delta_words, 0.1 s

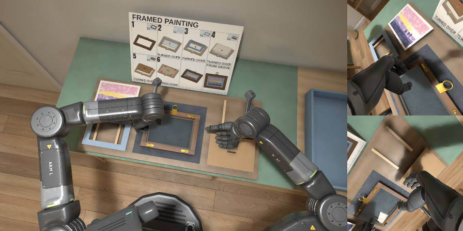R 131 907 259, -78 61 13, 60 79 -11, 55, tips 15 12 125, 21 82 125, 4 82 125, -12 83 122, -27 84 110. L -101 954 312, 37 93 -6, 91 -38 -16, 32, tips 15 -24 124, 21 -70 125, 4 -70 125, -13 -71 121, -27 -72 109. Base. Camera 1012, -2 94 34, 100 2 0

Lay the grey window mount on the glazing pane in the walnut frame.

R right 0 tipaway 0 open 1t500500500i500500500m500500500r500499500l500501500 L left 7 down 1 away 2 tipaway 0 close 1t500501501i500500500r500500500l500500500 B500500500
